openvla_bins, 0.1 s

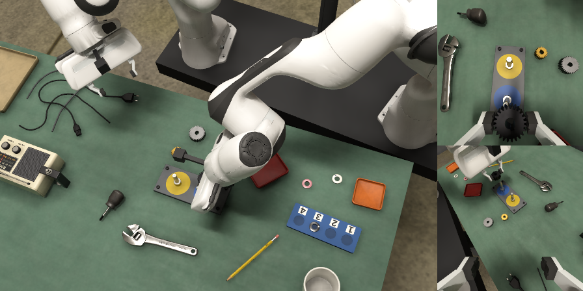R -256 -161 1156, 47 78 41, -85 53 -3, 80. L -35 80 1145, -38 26 89, 32 -86 39, 39. Camera 1158, -11 -45 -89

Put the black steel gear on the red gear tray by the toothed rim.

128 128 128 128 128 128 255 141 122 128 128 128 128 91
